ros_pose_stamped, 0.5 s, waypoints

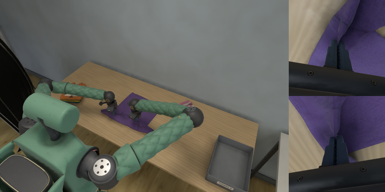R 674 -46 72, 8 2 -100, 98 -17 8, 2. L 648 162 61, 6 -4 -100, 96 29 5, 3. Base. Camera -180 -585 1332, 63 34 -70, 49 -87 1
right_pose: {position: {x: 0.6745, y: -0.0458, z: 0.0718}, orientation: {x: 0.764, y: 0.644, z: 0.037, w: 0.019}}
right_gripper: {position: 0.0025}
left_pose: {position: {x: 0.6480, y: 0.1620, z: 0.0613}, orientation: {x: 0.597, y: 0.802, z: 0.002, w: 0.038}}
left_gripper: {position: 0.0026}
base: {forward: 0.0000, left: 0.0000, turn_left: 0.000}

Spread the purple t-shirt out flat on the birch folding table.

right_pose: {position: {x: 0.6727, y: -0.0463, z: 0.0730}, orientation: {x: 0.761, y: 0.647, z: 0.043, w: 0.021}}
right_gripper: {position: 0.0024}
left_pose: {position: {x: 0.6471, y: 0.1616, z: 0.0617}, orientation: {x: 0.603, y: 0.796, z: 0.008, w: 0.047}}
left_gripper: {position: 0.0012}
